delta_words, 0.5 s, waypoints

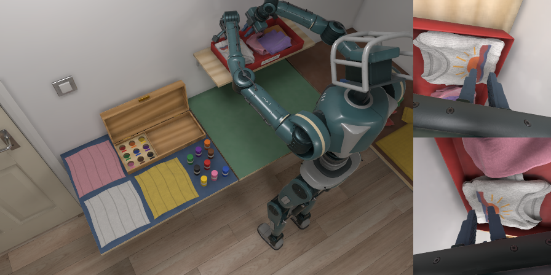R 210 1115 1329, -41 89 19, 47 39 -79, 20. L 124 1116 1276, 3 90 43, -47 -37 80, 20. Base. Camera 1570, 2 84 54, 100 -2 0

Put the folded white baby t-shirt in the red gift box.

R right 100 up 8 near 169 tipnear 15 tipright 8 L right 98 up 9 near 168 tipnear 14 tipright 9 B500500500
